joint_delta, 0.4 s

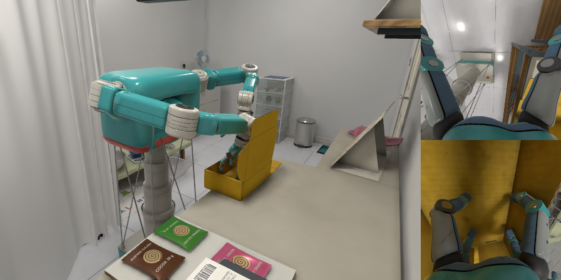R joints 86 14 -82 74 -82 82 121, 407 32 831, -21 1 -98, -68 72 15, 89, tips 0 -51 123, 51 0 124, 0 51 123, -51 0 123. L joints 70 82 -80 138 -94 82 116, 286 321 866, -12 11 -99, 71 70 -1, 126, tips 0 101 103, 101 0 103, 0 -100 105, -102 0 103. Torso joints 405. Base. Camera 857 -856 1327, -51 79 -34, 84 55 2

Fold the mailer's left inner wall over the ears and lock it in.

R500510492522486491502501t500500500i500500500m500500500r500500500 L461508458507441468519500t500500500i500500500m500498498r500500500 T503
